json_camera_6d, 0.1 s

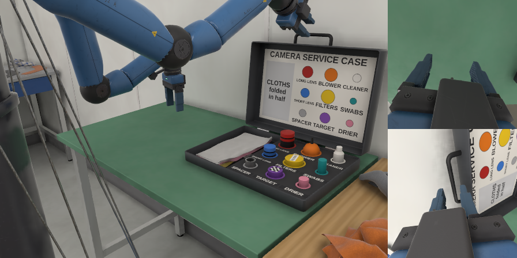R 337 -305 1046, 65 27 71, -35 94 -3, 31. L -73 -91 1340, 5 93 36, 46 30 -84, 78. Base. Camera 498, -6 -93 -36
{"right": {"position": [0.337, -0.305, 1.046], "rotation": [0.672, 0.228, -0.704, -0.351, 0.936, -0.032], "gripper": 0.031}, "left": {"position": [-0.073, -0.091, 1.340], "rotation": [0.886, -0.208, 0.414, 0.461, 0.297, -0.837], "gripper": 0.078}, "base": [0.000, 0.000, 0.000]}

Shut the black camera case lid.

{"right": {"position": [0.339, -0.304, 1.047], "rotation": [0.673, 0.226, -0.704, -0.349, 0.936, -0.033], "gripper": 0.031}, "left": {"position": [-0.073, -0.092, 1.340], "rotation": [0.886, -0.208, 0.415, 0.462, 0.298, -0.835], "gripper": 0.078}, "base": [0.000, 0.000, 0.000]}
